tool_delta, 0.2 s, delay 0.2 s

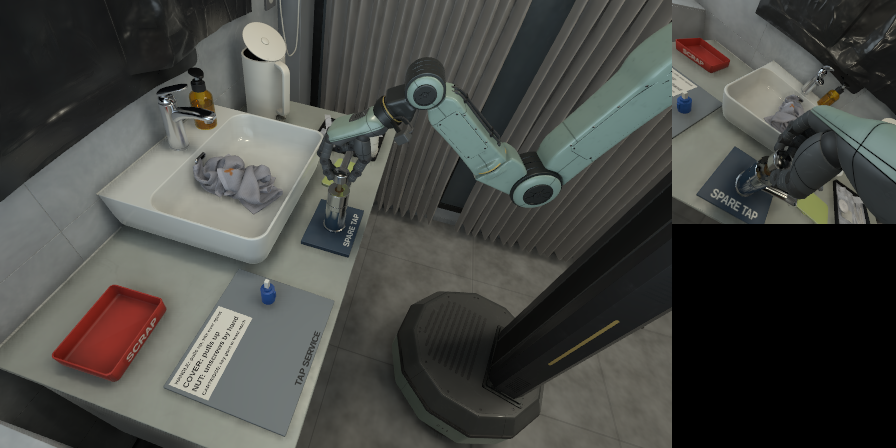R 63 488 610, 0 100 0, -96 0 28, 28, tips 20 33 148, 33 79 150, 8 80 150, -14 51 68. Base. Camera 684, 7 74 67, 100 -10 0

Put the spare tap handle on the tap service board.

R504499499500500500485t506544481i494474491m499476490r500500500 B500500500
